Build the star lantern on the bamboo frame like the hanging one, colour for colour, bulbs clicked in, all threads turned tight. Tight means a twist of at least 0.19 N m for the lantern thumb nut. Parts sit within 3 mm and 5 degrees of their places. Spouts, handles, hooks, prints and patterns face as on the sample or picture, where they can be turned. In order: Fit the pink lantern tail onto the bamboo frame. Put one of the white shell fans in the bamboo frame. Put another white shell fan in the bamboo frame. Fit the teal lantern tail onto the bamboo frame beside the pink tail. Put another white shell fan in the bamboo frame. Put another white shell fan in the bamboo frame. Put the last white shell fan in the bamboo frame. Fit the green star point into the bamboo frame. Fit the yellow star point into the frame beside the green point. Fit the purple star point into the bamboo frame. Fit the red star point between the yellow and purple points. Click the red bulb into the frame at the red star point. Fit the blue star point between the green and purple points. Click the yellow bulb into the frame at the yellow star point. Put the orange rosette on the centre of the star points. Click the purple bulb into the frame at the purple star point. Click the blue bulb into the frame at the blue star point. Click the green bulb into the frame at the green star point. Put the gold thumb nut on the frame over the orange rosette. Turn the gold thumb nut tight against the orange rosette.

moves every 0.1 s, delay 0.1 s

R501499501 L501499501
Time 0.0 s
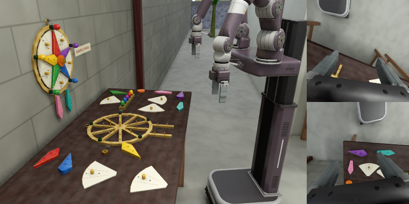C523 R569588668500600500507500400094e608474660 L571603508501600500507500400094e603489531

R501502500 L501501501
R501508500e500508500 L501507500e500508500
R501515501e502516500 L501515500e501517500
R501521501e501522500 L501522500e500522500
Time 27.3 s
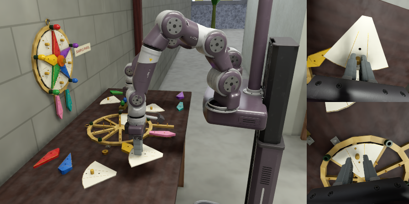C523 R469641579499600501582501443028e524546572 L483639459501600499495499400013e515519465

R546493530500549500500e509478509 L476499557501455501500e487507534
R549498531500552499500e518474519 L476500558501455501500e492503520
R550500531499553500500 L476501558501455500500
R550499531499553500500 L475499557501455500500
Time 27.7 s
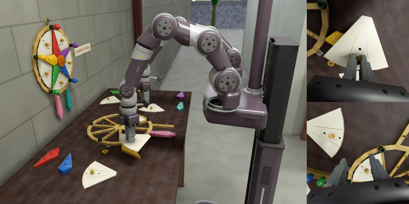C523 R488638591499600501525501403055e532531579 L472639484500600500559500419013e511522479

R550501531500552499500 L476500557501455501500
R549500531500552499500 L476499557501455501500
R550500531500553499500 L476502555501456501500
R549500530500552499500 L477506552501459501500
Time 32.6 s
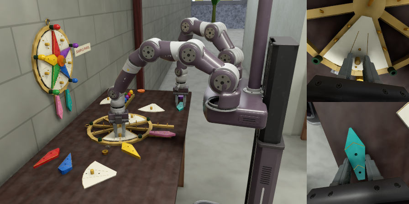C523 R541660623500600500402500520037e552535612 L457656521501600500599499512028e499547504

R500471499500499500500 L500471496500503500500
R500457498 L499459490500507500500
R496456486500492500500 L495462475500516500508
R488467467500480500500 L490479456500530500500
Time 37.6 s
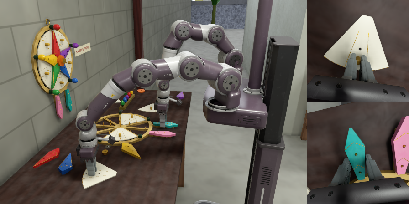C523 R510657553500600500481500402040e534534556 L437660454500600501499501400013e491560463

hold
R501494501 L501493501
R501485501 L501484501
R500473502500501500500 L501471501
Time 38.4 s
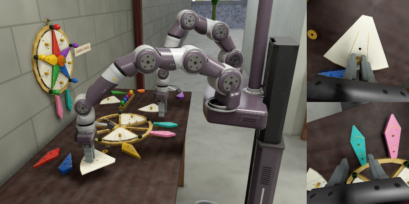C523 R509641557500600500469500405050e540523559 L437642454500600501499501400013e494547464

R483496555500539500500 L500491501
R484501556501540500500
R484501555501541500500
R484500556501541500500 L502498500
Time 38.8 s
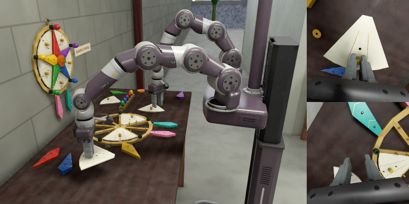C523 R502639580500600500422500438036e540523573 L437639454500600501499501400013e495544464

R485500556501541500500
R485503555501540501500
R485507552501538501500
R489511540501529500500
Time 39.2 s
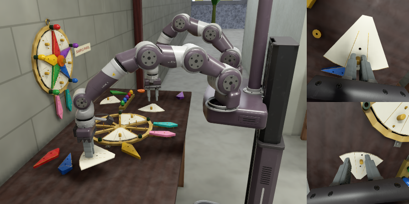C523 R496640604500600500400500493036e538528587 L437639454500600501499501400013e495544464

R494516523501516500500
R499515510501507501500
hold
R501501500
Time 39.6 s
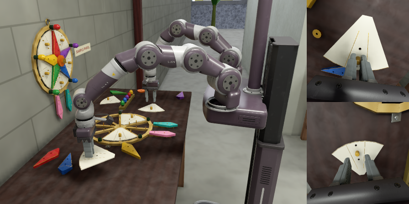C523 R494646613500600500401500515036e535536594 L437639454500600501499501400013e495544464

hold
hold
R502507500
R502516500
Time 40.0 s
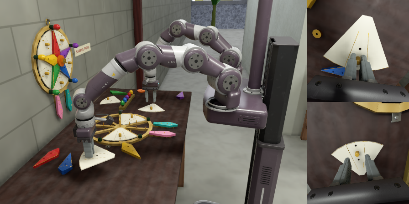C523 R494646613500600500401500515036e535536594 L437639454500600501499501400013e495544464

R502520500
R501520500
R502518500
R502515500
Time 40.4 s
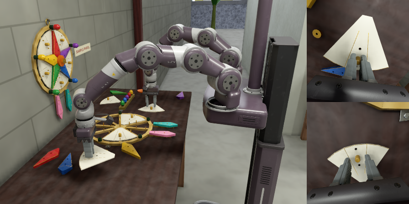C523 R494655612500600500401500515036e533542595 L437639454500600501499501400013e495544464

R501508500
hold
hold
R501499500500500500474
hold
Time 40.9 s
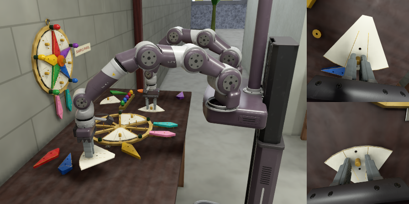C523 R494658612500600500401500515036e532545595 L437639454500600501499501400013e495544464

hold
hold
hold
R501499501499500500496
hold
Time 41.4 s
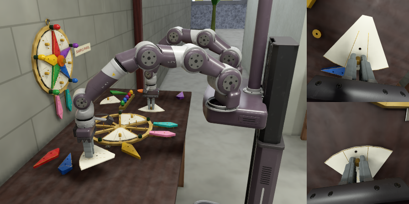C523 R494658612500600500401500515013e532545595 L437639454500600501499501400013e495544464

hold
hold
R502489500
R501476500
R501460499500498500500
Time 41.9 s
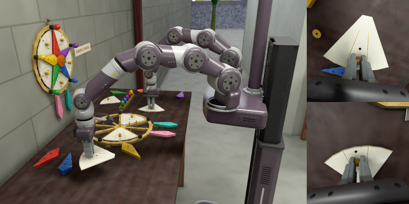C523 R494657612500600500401500515013e532544595 L437639454500600501499501400013e495544464

R500452493500495500500
R496461474500483500500
R493477454500470500500
R491490442500462499500
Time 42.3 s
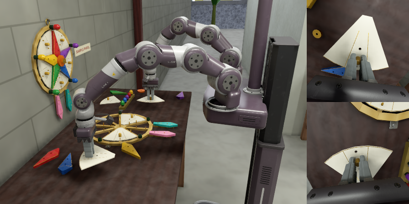C523 R493640607499600500400499503013e536531590 L437638454500600501499501400013e495544464

R490497438500460499500
R490500437499459500500
R491501438499459501500
R491501438499459501500
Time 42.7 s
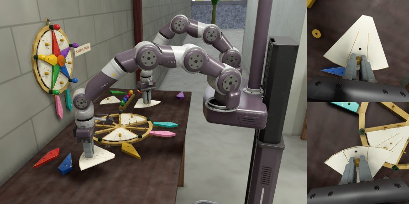C523 R488638582500600501415501448013e534529575 L437639454500600501499501400013e495544464

R490501439499459500500 L502498501
R490504440499460500500
R492509446499465500500
R496516465499477500500
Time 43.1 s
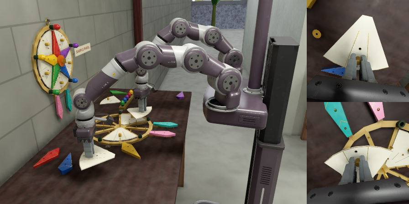C523 R482639556500600501460501408013e531532559 L437639454500600501499501400013e495544464

R499520484499489501500
R500514496
hold
hold
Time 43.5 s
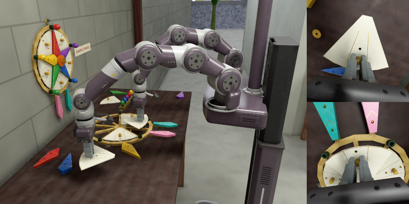C523 R480646546500600500481500402013e529539554 L437639454500600501499501400013e495544464

hold
hold
hold
R502506500
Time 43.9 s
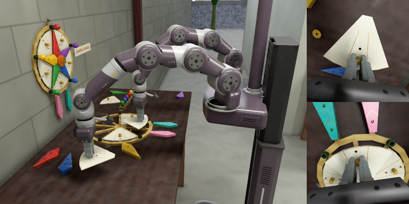C523 R480646546500600500481500402013e529539554 L437639454500600501499501400013e495544464

R502513500
R502515501
R501513501
R501512501
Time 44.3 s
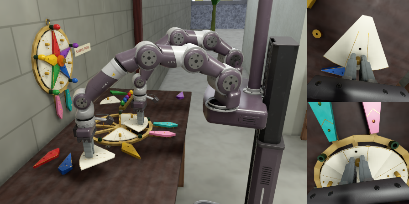C523 R480650546500600500481500402013e527542553 L437639454500600501499501400013e495544464

R502511501
R502507501
hold
hold
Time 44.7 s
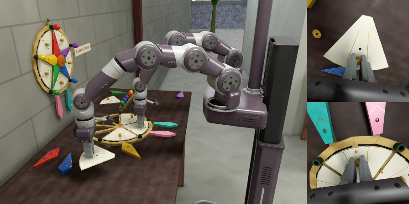C523 R480655546500600500481500402013e526546553 L437639454500600501499501400013e495544464

R501499500500500500515
hold
hold
hold
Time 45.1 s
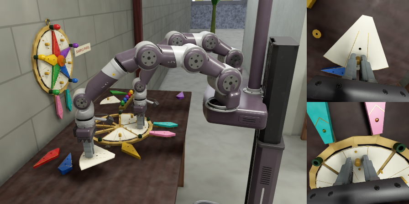C523 R480655546500600500481500402028e526546553 L437639454500600501499501400013e495544464

R502498501
R502491501
R501482501
R501472500
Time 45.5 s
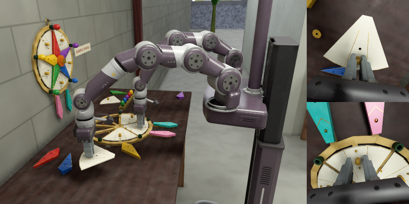C523 R480653546500600500481500402028e527545553 L437639454500600501499501400013e495544464

R500465500
R501469500
R501478501
R501488501
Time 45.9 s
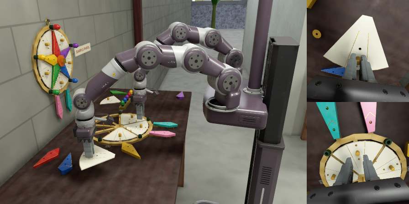C523 R480640546500600500481500402028e530536554 L437639454500600501499501400013e495544464

hold
hold
hold
hold
B504495506
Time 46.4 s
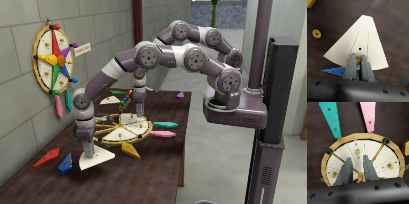C523 R480639546500600500481500402028e531534554 L437639454500600501499501400013e495544464

B511487515
B519477526
L499498504499500500500 B526469535
L500498503 B533461543
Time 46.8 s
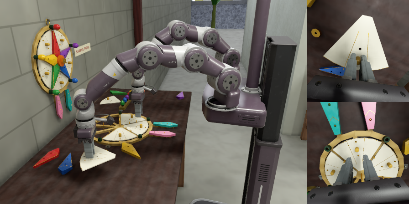C523 R477638546500600500485500401028e527534558 L438639453500600501503501400013e495544466

B537457549
B541453554
B543452556
B543451556
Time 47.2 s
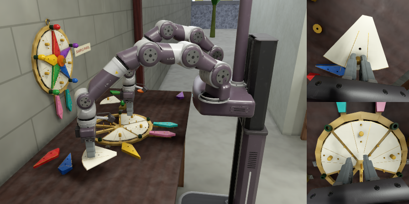C523 R464639552500600500499500400028e512534569 L439638453500600500517500401013e494544474

B540454553
B536458549
B531464543
B526470535
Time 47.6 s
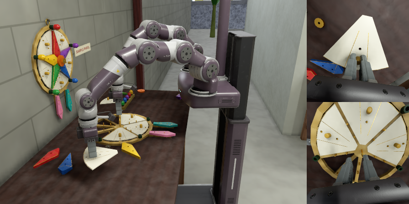C523 R449639555500600500515500401028e494534579 L440638453500600500533500406013e491544482

B519478525
B511487514
L502499500
hold
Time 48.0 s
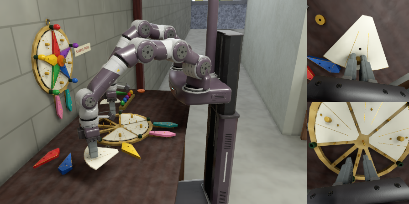C523 R442639555500600500523500403028e485534583 L441639453500600500540500408013e490544486

hold
hold
hold
hold
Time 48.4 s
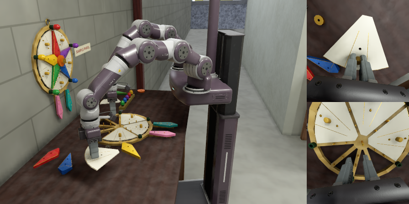C523 R443638554500600500523500403028e485534583 L441639452500600501540501409013e490544486

hold
hold
R499499511500502500508 L499498512
R495499523500504500500 L496499526
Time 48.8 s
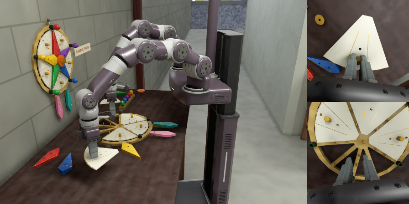C523 R442639555500600500523500403028e485534583 L441639453500600500540500408013e489544486

R491499538500507500500 L493499543
R488500549500509500500 L490499556500499500500
R486500555500510500500 L490499561
R487500556500510500500 L490499561
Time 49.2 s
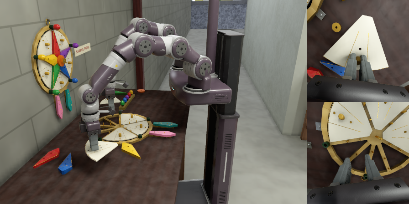C523 R439639569500600500514500401036e482532591 L438639469500600500541500409013e487539495

R487499556500510500500 L489499562
R486500556501510501500 L489499563
R486500556501511501500 L489499562501499500500
R486499556501511500500 L489499562
